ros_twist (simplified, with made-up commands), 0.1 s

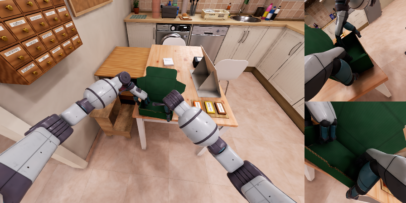R 688 -78 775, -9 -8 -99, 99 -9 -9, 102, tips 21 -3 153, 30 119 155, 7 120 154. L 754 125 761, 0 -2 -100, 9 100 -2, 4, tips 22 -49 151, 30 -73 153, 6 -74 153. Base. Head 4 48. Camera 200 6 1425, 67 5 -74, 7 -100 0

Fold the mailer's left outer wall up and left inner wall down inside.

right_twist: {linear: {x: 0.002, y: 0.017, z: 0.004}, angular: {x: 0.05, y: -0.07, z: 0.14}}
right_gripper: {position: 0.099}
right_thumb: {thumb_x: 0.000, thumb_y: 0.000, thumb_z: 0.000}
right_index: {index_x: 0.000, index_y: 0.000, index_z: 0.000}
right_middle: {middle_x: 0.000, middle_y: 0.000, middle_z: 0.000}
left_twist: {linear: {x: 0.000, y: 0.000, z: 0.000}, angular: {x: 0.00, y: 0.00, z: 0.00}}
left_gripper: {position: 0.000}
left_thumb: {thumb_x: 0.000, thumb_y: 0.000, thumb_z: 0.000}
left_index: {index_x: 0.000, index_y: 0.000, index_z: 0.000}
left_middle: {middle_x: 0.000, middle_y: 0.000, middle_z: 0.000}
cmd_vel: {linear: {x: 0.000, y: 0.000}, angular: {z: 0.00}}
head: {pan: 0.00, tilt: 0.00}
